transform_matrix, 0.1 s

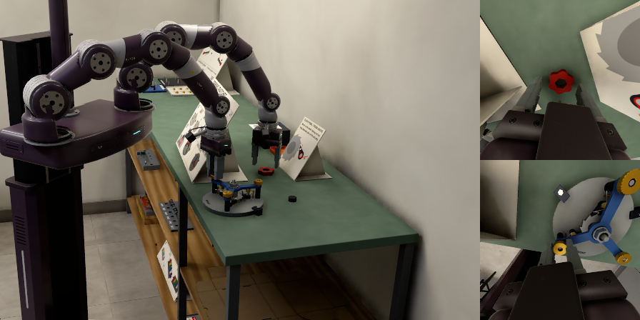R 340 221 77, 0 0 -100, 92 -39 0, 25. L 392 498 40, 1 1 -100, 99 16 1, 69. Base. Camera 1165 -1319 756, -41 85 -34, 89 45 4
right matrix: 0.385 0.923 0.002 0.340 0.923 -0.385 0.001 0.221 0.002 0.002 -1.000 0.077; gripper: 0.025
left matrix: -0.160 0.987 0.006 0.392 0.987 0.160 0.005 0.498 0.004 0.007 -1.000 0.040; gripper: 0.069
base: 0.000 0.000 0.000

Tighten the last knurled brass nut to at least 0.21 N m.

right matrix: 0.795 0.606 0.001 0.340 0.606 -0.795 -0.002 0.221 0.000 0.002 -1.000 0.077; gripper: 0.015
left matrix: -0.160 0.987 0.006 0.392 0.987 0.160 0.005 0.498 0.004 0.006 -1.000 0.040
